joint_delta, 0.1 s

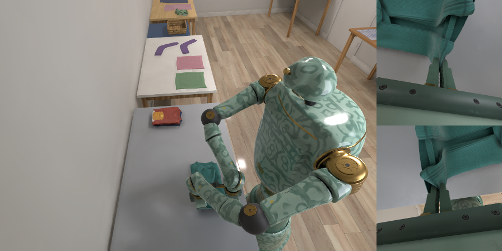R joints 78 -3 -114 92 -130 81 -96, 310 63 115, 0 -1 -100, -10 -100 1, 4. L joints 77 11 -107 74 111 -83 -98, 439 44 113, -13 0 -99, 11 99 -2, 5. Torso joints 448. Base. Camera 575 518 1135, -13 -70 -70, -98 21 -4

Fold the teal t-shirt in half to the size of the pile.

R519567509591477504520496 L523454493487527476539495 B500500500
